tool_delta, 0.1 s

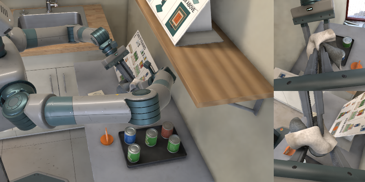R 58 971 1124, -40 76 51, 80 1 61, 57. L 36 918 1130, 63 68 -39, -65 18 -74, 10. Base. Camera 1225, 4 65 76, 100 -6 0

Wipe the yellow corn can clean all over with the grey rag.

R507500502500500485490 L439497499500513498496
